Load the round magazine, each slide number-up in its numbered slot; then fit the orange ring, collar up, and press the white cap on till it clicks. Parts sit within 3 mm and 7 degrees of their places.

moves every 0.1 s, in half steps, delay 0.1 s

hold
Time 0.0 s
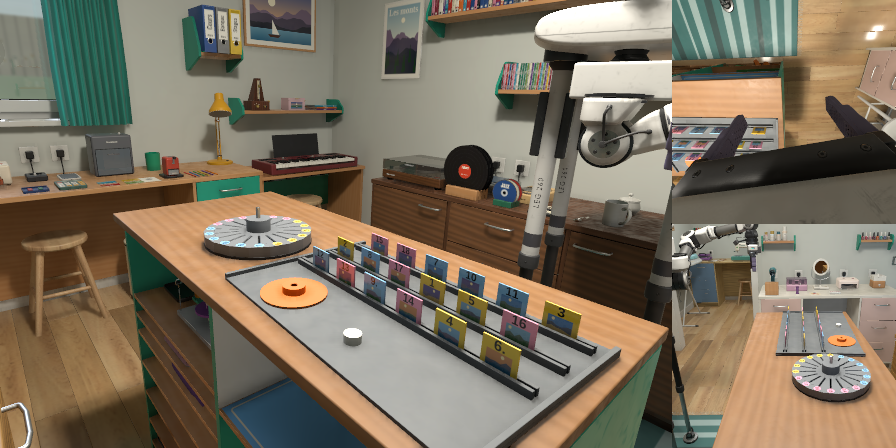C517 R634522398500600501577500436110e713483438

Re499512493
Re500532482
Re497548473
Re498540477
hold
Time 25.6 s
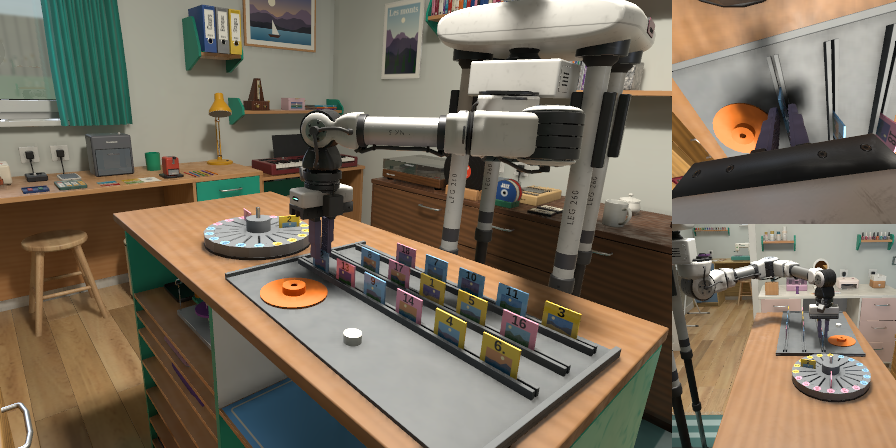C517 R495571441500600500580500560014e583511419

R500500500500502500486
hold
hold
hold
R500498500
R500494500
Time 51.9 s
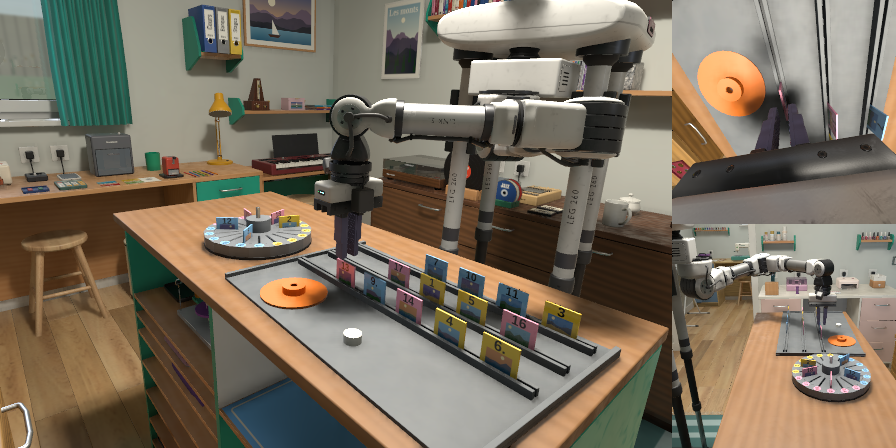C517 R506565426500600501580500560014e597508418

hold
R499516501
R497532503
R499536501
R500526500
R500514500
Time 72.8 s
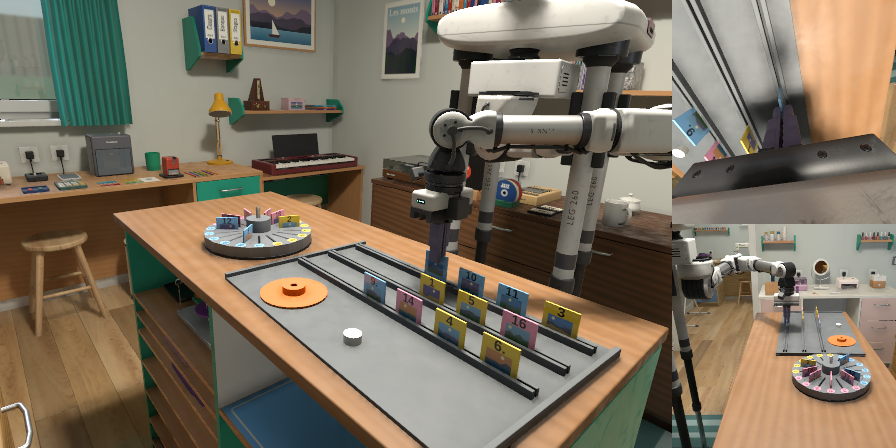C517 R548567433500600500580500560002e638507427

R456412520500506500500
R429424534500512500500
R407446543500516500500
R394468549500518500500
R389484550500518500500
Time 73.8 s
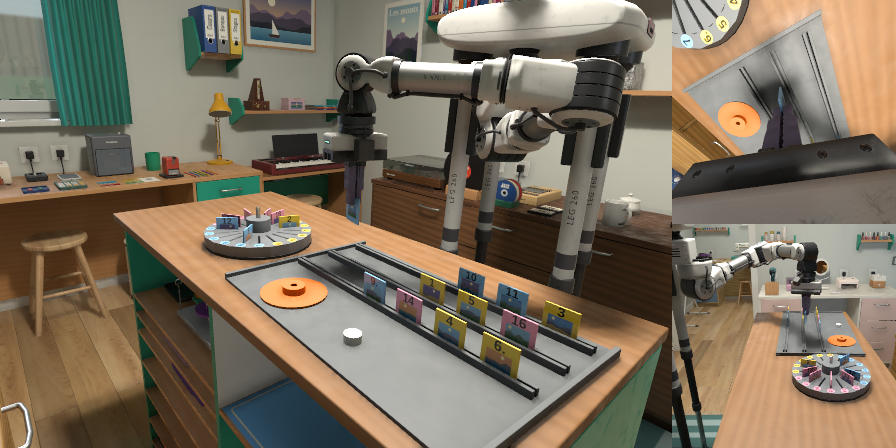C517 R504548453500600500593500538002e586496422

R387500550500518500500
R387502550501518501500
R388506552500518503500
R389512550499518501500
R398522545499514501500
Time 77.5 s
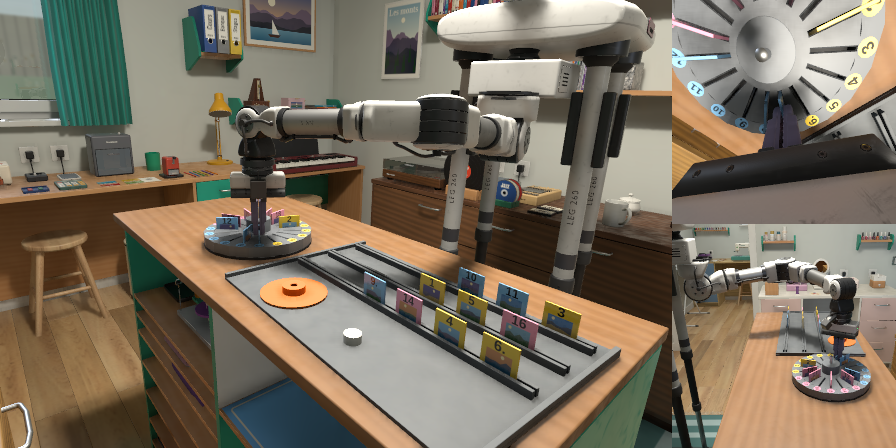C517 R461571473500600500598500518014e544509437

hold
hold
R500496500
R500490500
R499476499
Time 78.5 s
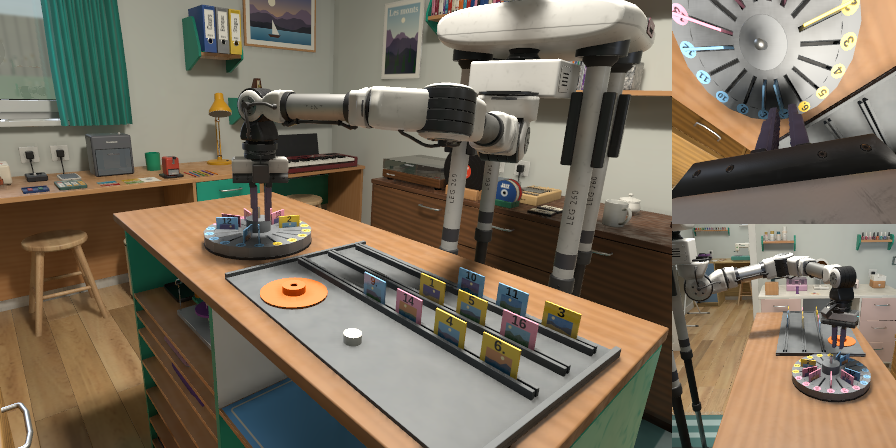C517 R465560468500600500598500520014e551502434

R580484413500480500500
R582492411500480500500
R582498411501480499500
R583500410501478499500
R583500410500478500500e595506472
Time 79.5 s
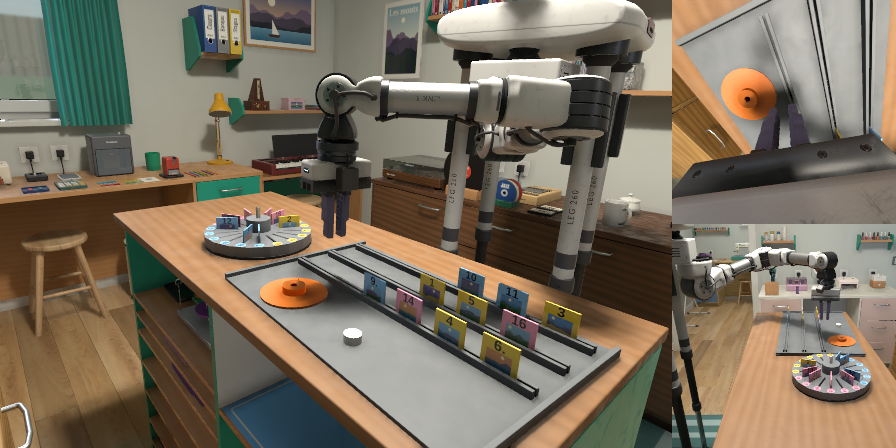C517 R505557424499600500585501553014e598502419

R564522430500488497500
R548532446500494497500
R527534470
R512528487500498500500
R501516499
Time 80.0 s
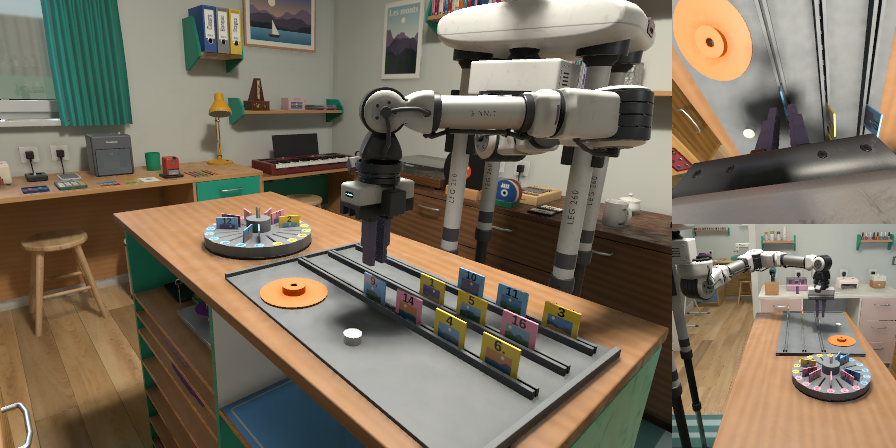C517 R517564411500600500581500559014e608505419

hold
hold
hold
R500516500
R499530501
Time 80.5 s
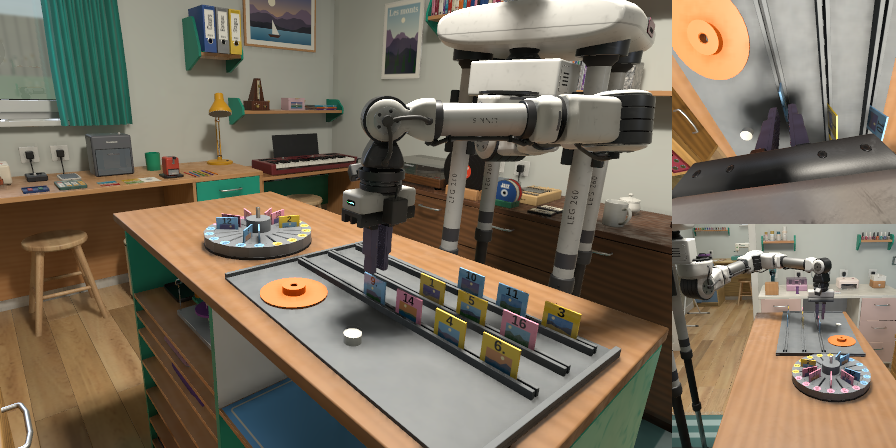C517 R517566411500600500580500560014e608506419

R499536501
R500528500
R500516500
hold
R500500500
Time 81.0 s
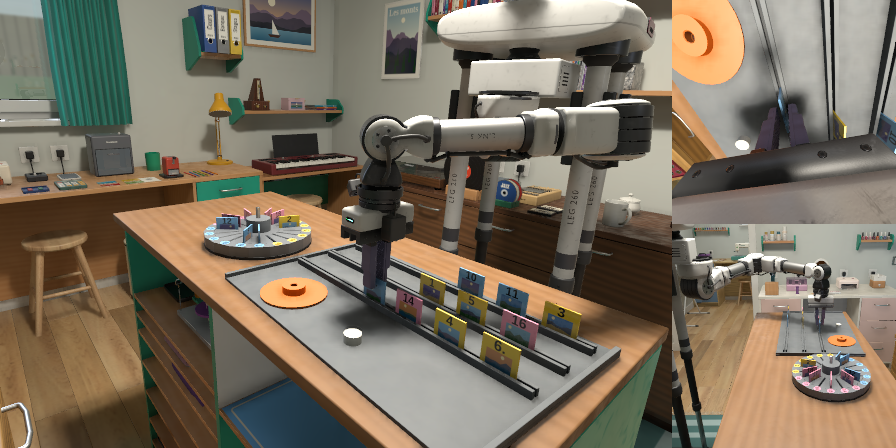C517 R517572411500600500580500560014e608509418

R500500500499500501486
hold
R500498500500500500500
hold
R500500500
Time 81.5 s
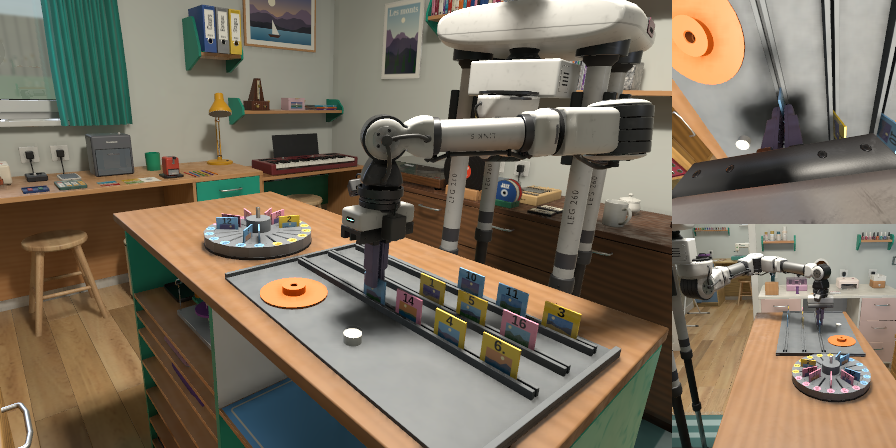C517 R517571411500600500580500560002e608509418

hold
R500500500
R500496500
R500490500
R500474500
R499458501
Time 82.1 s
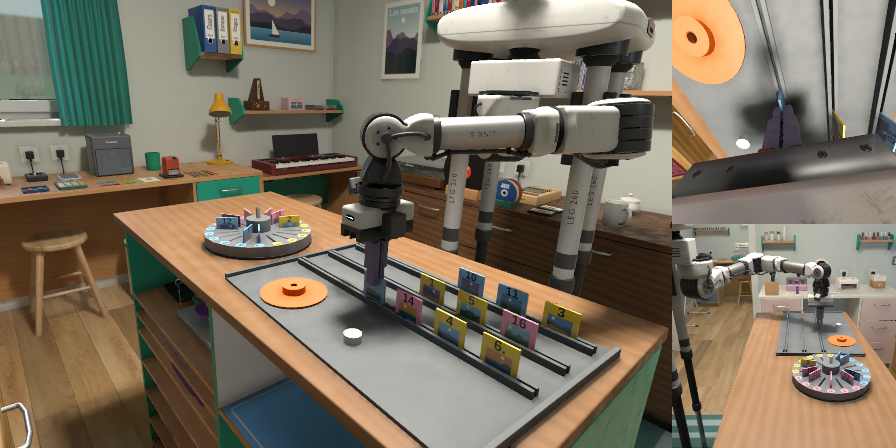C517 R517569411500600500580500560002e608508418

R491432508500502500500
R482416519500508500500
R461416537500520500500
R442434555500530500500
R427458565500538500500
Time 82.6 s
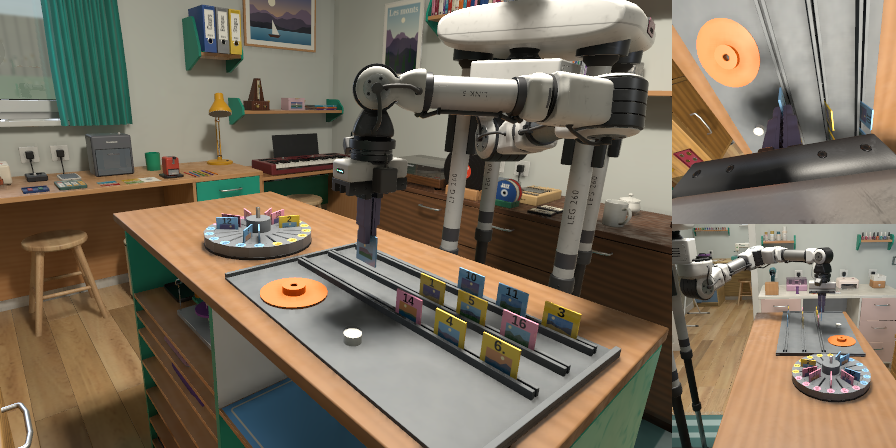C517 R510551417500600500587500550002e601499420

R424476571500540500500
R422488572500540500500
R421494573500542500500
R422500572500542500500
R422502572500542500500
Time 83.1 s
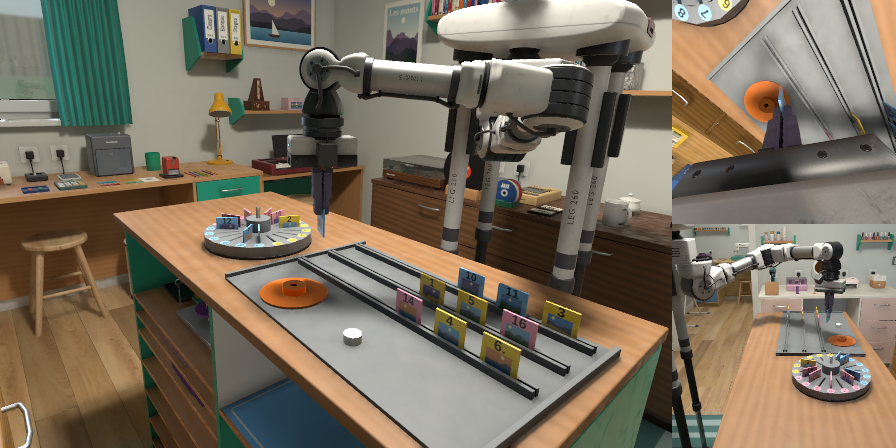C517 R491548435500600500599500516002e580498422

R422502572500540500500
R421500573500542500500
R422500572499542501500
R422500572499542501500
R422502572501540501500
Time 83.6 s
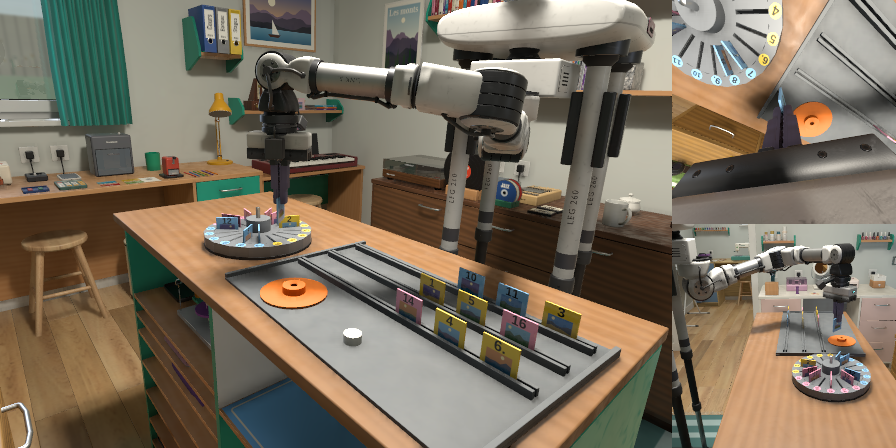C517 R471548453500600500598499480002e559499430

R422504572501540501500
R421508573500538500500
R421514573499534501500
R431528564499522501500
R448542549499512501500
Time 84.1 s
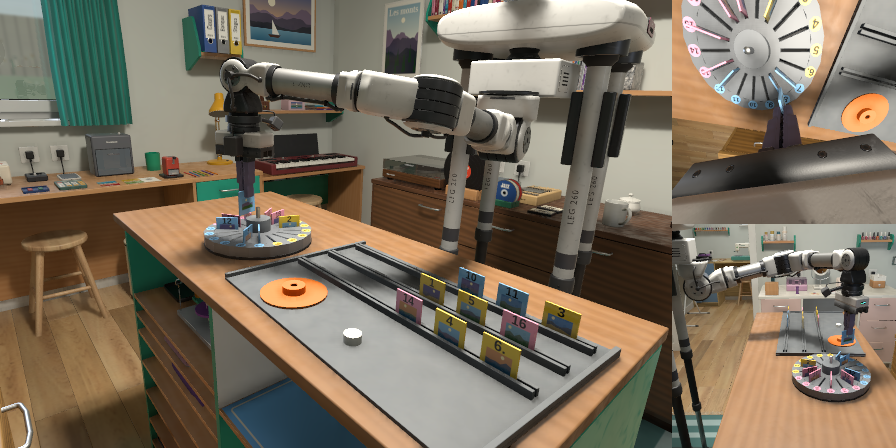C517 R452551471500600500588500452002e538502444

R470554527
R488558511
R497550500
R500532500
R500516500
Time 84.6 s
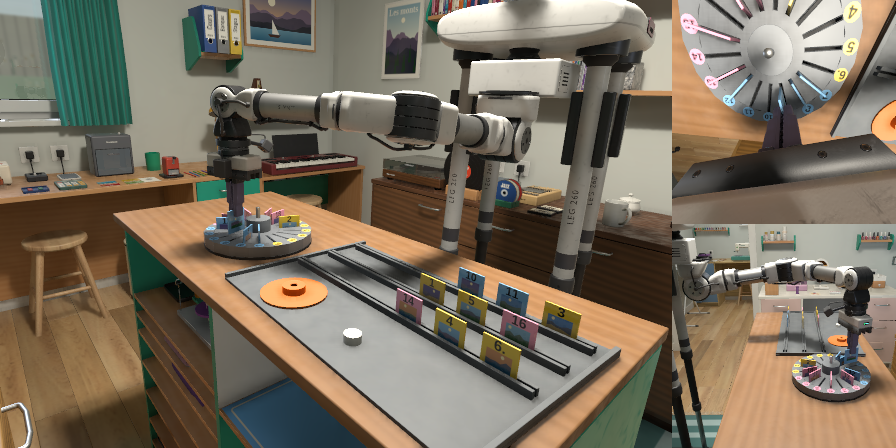C517 R448563475500600500587500450002e534508446

hold
hold
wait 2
R501504501
R501512501
R500518500
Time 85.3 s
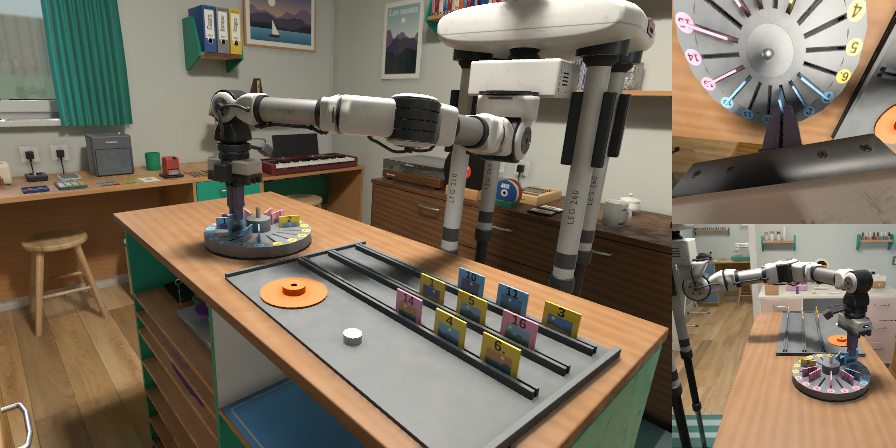C517 R448565475500600499587500450002e534509446

R500522500
R500522500
R500522500
R500518500
R500516500
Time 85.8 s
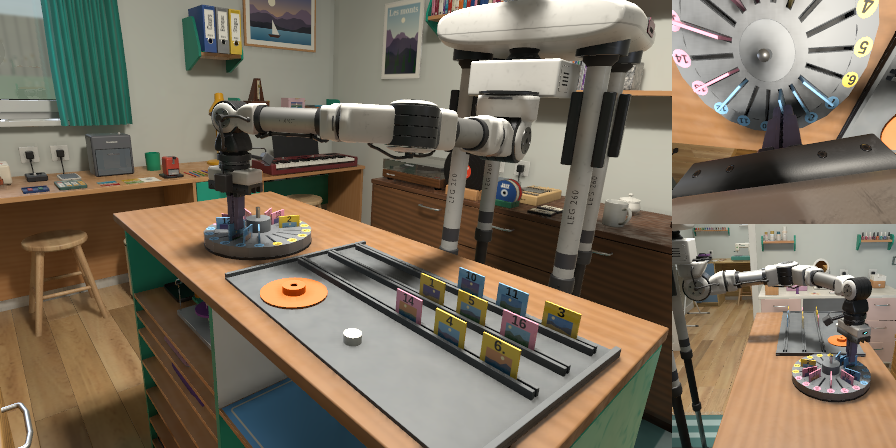C517 R448570475500600499587500450002e534511446

hold
hold
hold
R500502500500500500512
hold
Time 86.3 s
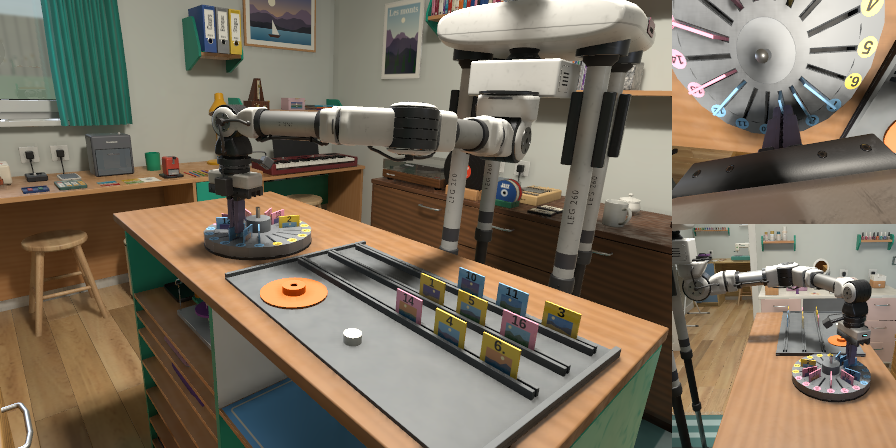C517 R448571475500600500587500450002e534512446

hold
hold
hold
hold
R500496500
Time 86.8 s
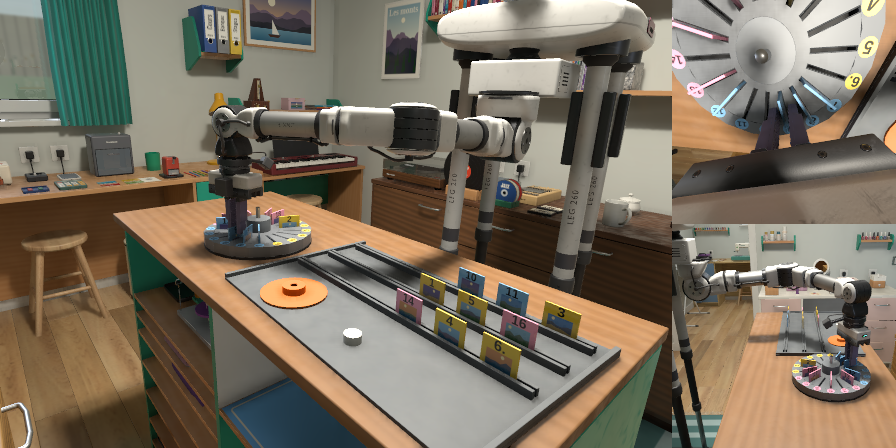C517 R448571475500600500587500450014e534512446

R500492500
R500480500
R500466500
R513452491500498500500
R534444478500494500500
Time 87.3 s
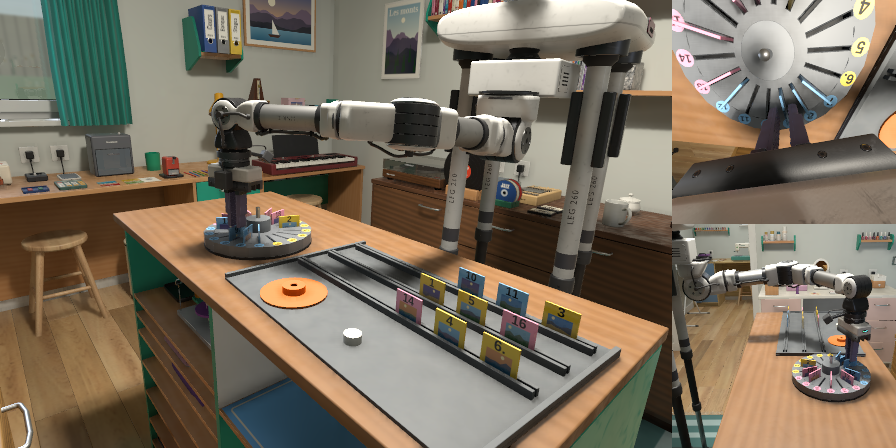C517 R449565475500600500587500451014e535509445

R561450457501486501500
R583464442501476501500
R597480432501466499500
R600490429501462499500
R603496429501458499500
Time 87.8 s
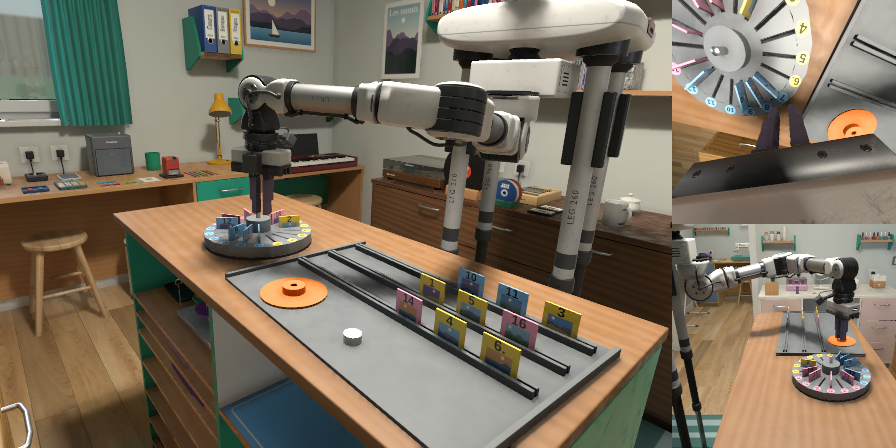C517 R469557461499600500596501471014e555503431

R603500429501458499500
R603500429500458497500
R602502428499458499500
R602500428500458500500
R602500428500458500500e615504478
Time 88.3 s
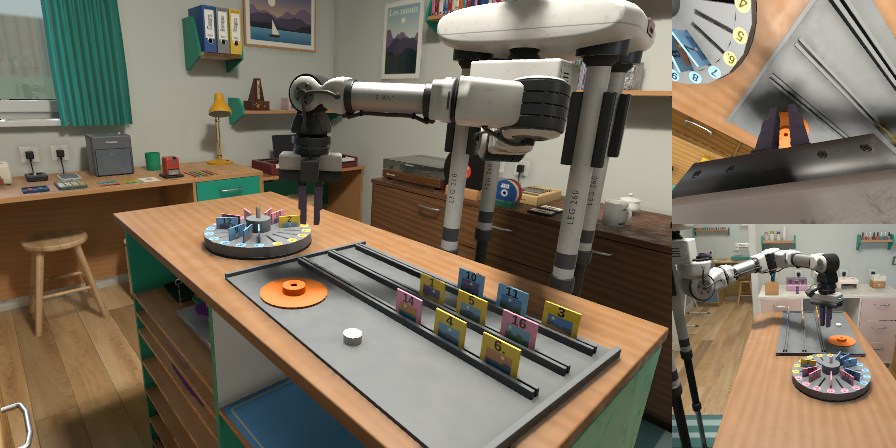C517 R494557443499600500600501507014e583501421

R603500429501458499500e611504487
R603502429501458499500
R603500429501458499500
R602500428500458500500
R600504429499460499500
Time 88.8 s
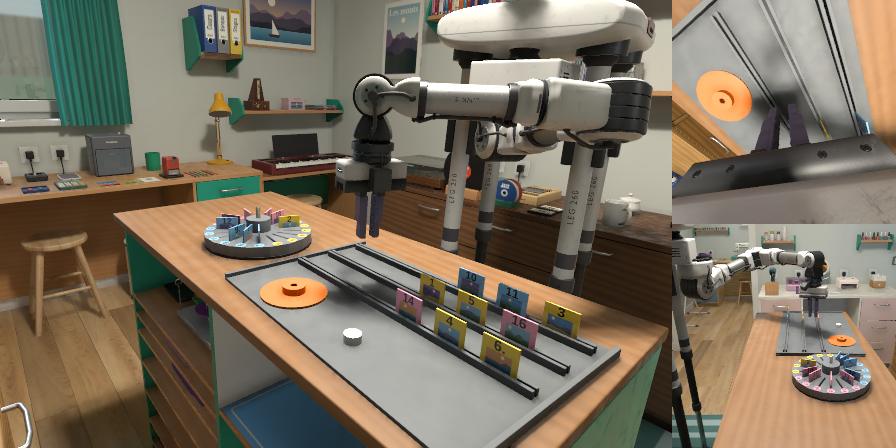C517 R520557425499600500591501542014e611502420

R599510431499464499500
R588518440501474499500
R571528450501484499500
R547534466
R524532484499498499500
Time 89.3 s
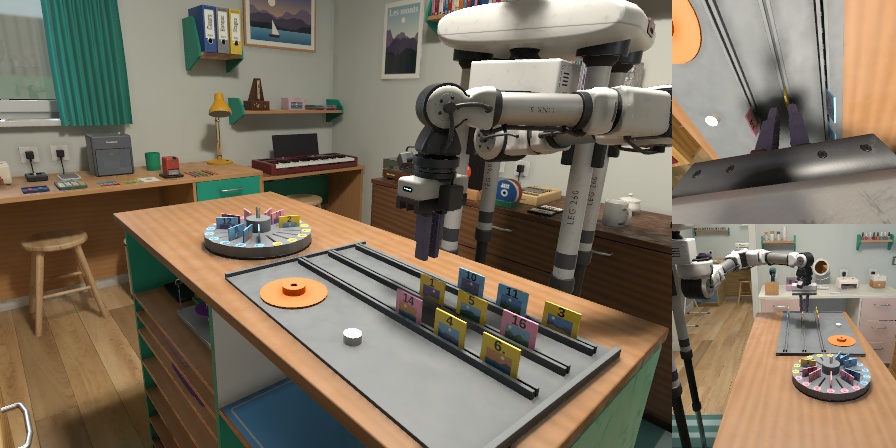C517 R540562411500600501580500560014e630504424

R507520496
R500510500
hold
hold
hold
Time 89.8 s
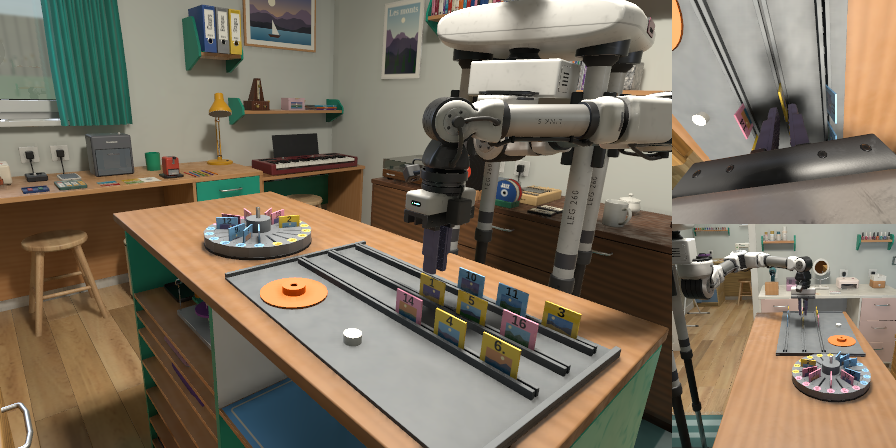C517 R541565411500600500580500560014e631506424

hold
hold
hold
R500516500
R499532499
